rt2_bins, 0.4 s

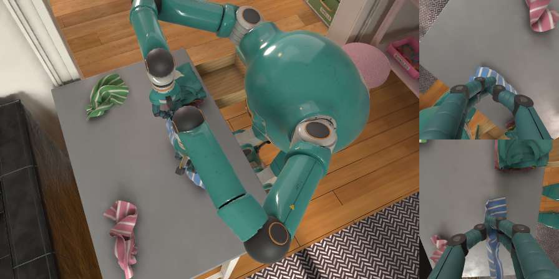R 433 -40 888, 0 0 -100, -100 -7 0, 0, tips 0 -2 145, 12 1 145, -12 4 148. L 416 148 887, -1 0 -100, 75 -66 -1, 0, tips 0 3 143, 12 4 143, -12 -5 148. Base. Camera 516 537 1740, -18 -46 -87, -94 33 2

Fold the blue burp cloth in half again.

0 159 131 109 128 128 128 255 128 128 128 128 128 128 128 128 128 160 131 108 128 128 128 255 128 128 128 128 128 128 128 128 128 128 128 128
